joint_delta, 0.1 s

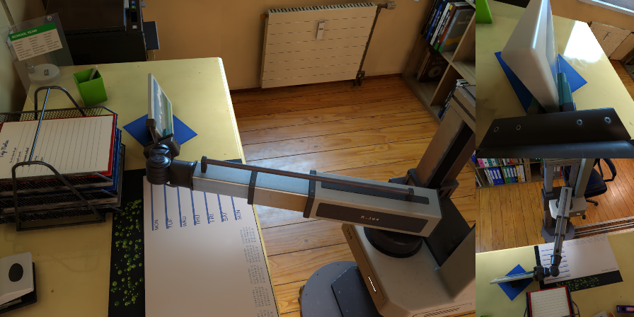R joints 22 133 136 105 77 63, 648 -422 70, -13 -96 -25, -92 3 38, 14. Torso joints 463. Camera 633 503 959, -16 -66 -74, -98 20 3

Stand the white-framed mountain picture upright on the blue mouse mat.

R499500500492500503486 T495
